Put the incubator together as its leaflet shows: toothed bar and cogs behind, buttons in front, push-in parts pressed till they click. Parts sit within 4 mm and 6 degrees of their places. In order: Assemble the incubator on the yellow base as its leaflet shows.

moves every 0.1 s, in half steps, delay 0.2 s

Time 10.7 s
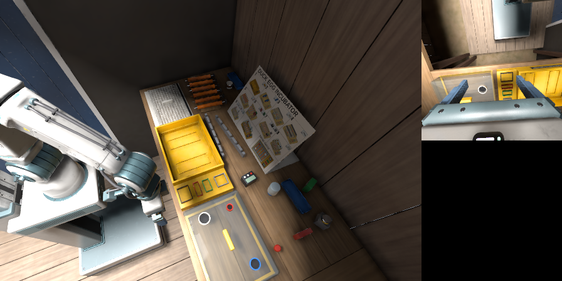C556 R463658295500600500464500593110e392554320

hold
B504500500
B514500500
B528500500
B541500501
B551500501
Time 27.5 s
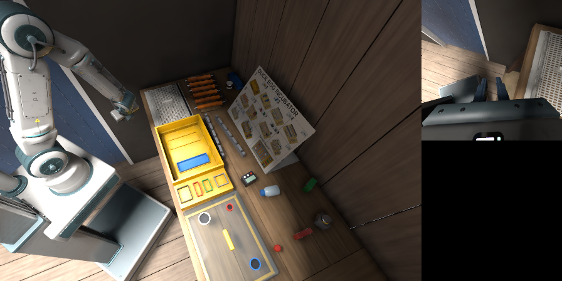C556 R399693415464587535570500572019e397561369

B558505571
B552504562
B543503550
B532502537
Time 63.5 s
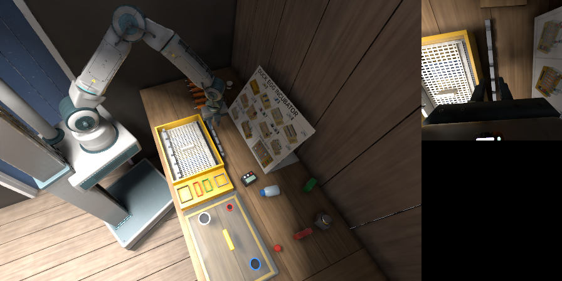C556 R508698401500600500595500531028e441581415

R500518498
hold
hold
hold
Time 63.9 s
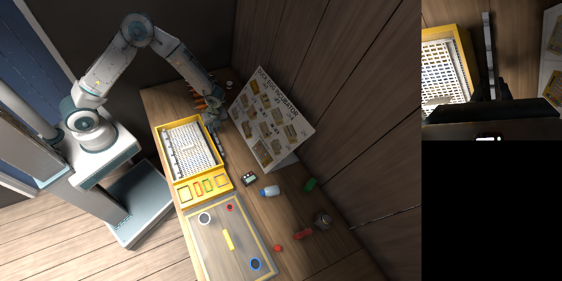C556 R508706400500600500595499531028e446587415

hold
R498520500
R498540500
R500542498498502500500
R500530498
R500516500500500500500
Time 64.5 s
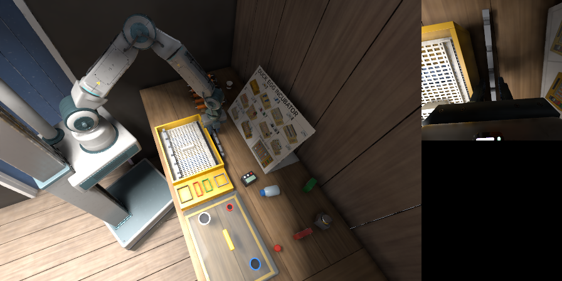C556 R508710401500600500595499531028e448589415

R500504500
hold
R500498500500500500472
R500500500
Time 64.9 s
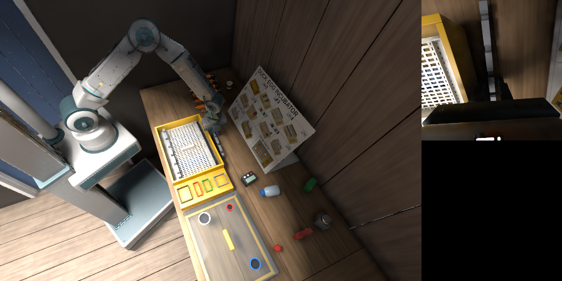C556 R508714400500600500595500530028e450591416

R500500500
hold
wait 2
R500480500
R500456500500500498500
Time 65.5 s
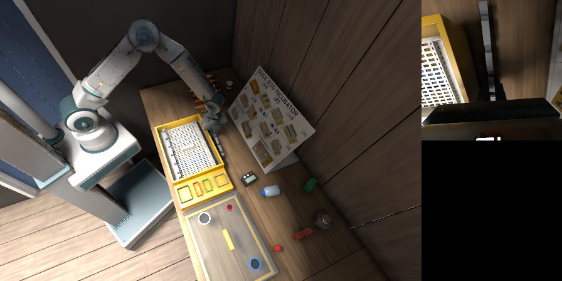C556 R508714400500600500595500530011e450591416

R498420498504498493500
R492396490507496487500
R480394471510494482500
R463416453512494480500e431418438
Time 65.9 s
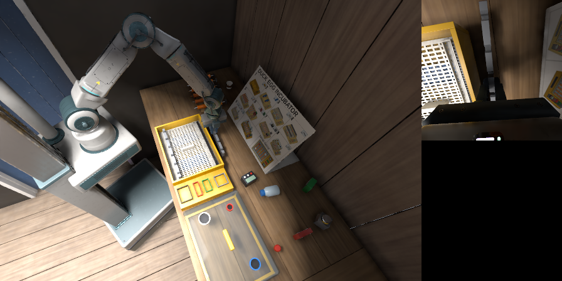C556 R508705400503600501595497531011e445585414

R447464433512494482500e450438426
R440512426510496484500e477460415
R456542446504496489500e507488430
R479550475
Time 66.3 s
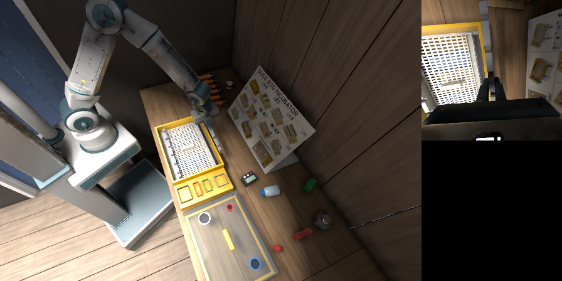C556 R500688391517598509592481534011e431568401

R495544495500500500500
R498530500
R498512498
R500502500
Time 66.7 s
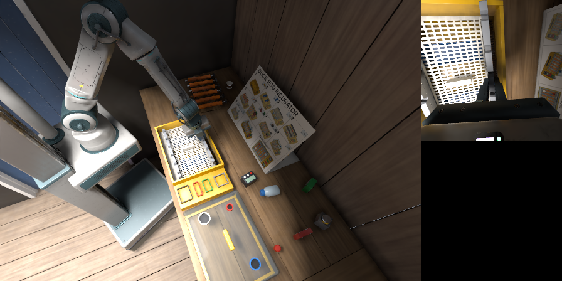C556 R494698384521597511591476535011e435568391

hold
hold
hold
R500502500500500498500
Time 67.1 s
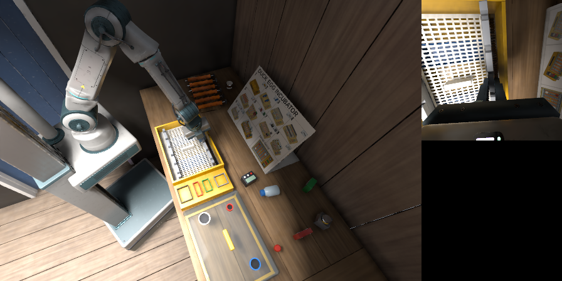C556 R494700384522597512591476535011e436569390

R500508500
R500510500
R502510500
R502510500
R500508498
